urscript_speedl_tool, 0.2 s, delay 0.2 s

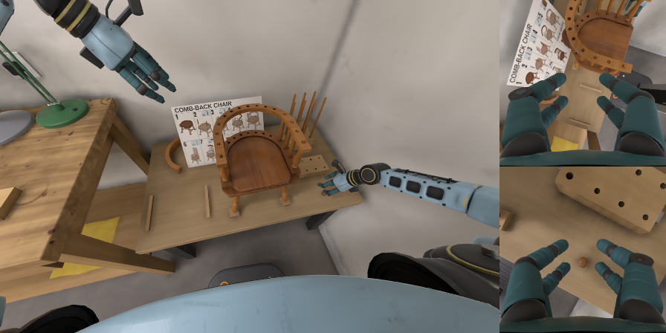R 340 649 365, -29 90 33, 75 1 66, 36, tips 19 -26 131, 19 26 131, -19 26 131, -19 -26 131. L -205 204 375, 42 88 23, 49 0 -87, 42, tips 18 29 131, 19 -29 131, -19 -29 131, -19 29 131. Base. Head -8 54. Camera 718, 0 81 58, 100 0 0

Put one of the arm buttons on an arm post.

speedl(in_tool([0.003, 0.000, -0.002, 0.00, 0.00, 0.00]), a=5) # right
rq_move(174) # right
set_thumb([0.000, 0.000, 0.000]) # right
set_index([0.000, 0.000, 0.000]) # right
set_middle([0.000, 0.000, 0.000]) # right
set_ring([0.000, 0.000, 0.000]) # right
speedl(in_tool([0.000, 0.000, 0.000, 0.00, 0.00, 0.00]), a=5) # left
rq_move(159) # left
set_thumb([0.000, 0.000, 0.000]) # left
set_index([0.000, 0.000, 0.000]) # left
set_middle([0.000, 0.000, 0.000]) # left
set_ring([0.000, 0.000, 0.000]) # left
set_base([0.000, 0.000, 0.00])
set_head([0.00, 0.00])
